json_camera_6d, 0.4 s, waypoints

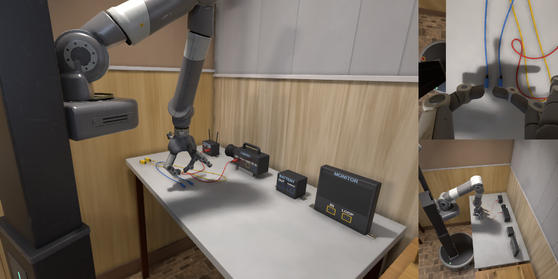R -115 140 964, -4 92 38, 79 -21 58, 14, tips 0 -20 158, 30 125 157, 0 18 160, -30 125 157. Base. Camera 462, 2 -96 -27
{"arm": {"position": [-0.115, 0.140, 0.964], "rotation": [-0.617, -0.323, 0.717, 0.786, -0.209, 0.582], "gripper": 0.014, "thumb": [0.000, -0.020, 0.158], "index": [0.030, 0.125, 0.157], "middle": [0.000, 0.018, 0.160], "ring": [-0.030, 0.125, 0.157]}, "base": [0.000, 0.000, 0.000]}

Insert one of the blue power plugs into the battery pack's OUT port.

{"arm": {"position": [-0.123, 0.190, 0.993], "rotation": [-0.605, -0.326, 0.726, 0.795, -0.202, 0.572], "gripper": 0.014, "thumb": [0.000, -0.020, 0.158], "index": [0.030, 0.125, 0.157], "middle": [0.000, 0.018, 0.160], "ring": [-0.030, 0.125, 0.157]}, "base": [0.000, 0.000, 0.000]}
